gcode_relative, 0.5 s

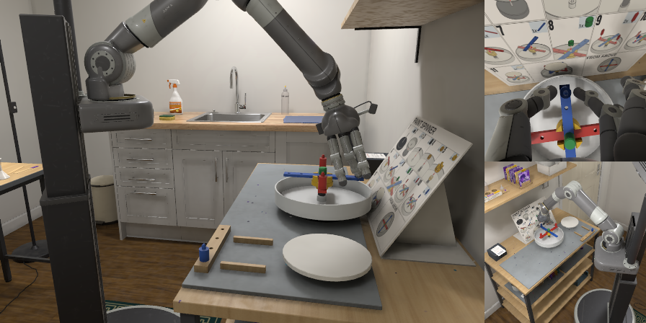R 668 -394 144, 28 -28 -92, -67 -74 2, 30, tips 0 -27 175, 30 106 170, 0 26 178, -30 106 171. Base. Camera 33 -1181 416, 34 91 -25, 93 -36 -2

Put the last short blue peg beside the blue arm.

G91 G1 X0.0 Y-0.6 Z16.5 A0.0 B0.0 C0.0 S32.9
M100 (index) 0.0 10.0 -8.0
M100 (ring) 0.0 10.9 -8.0
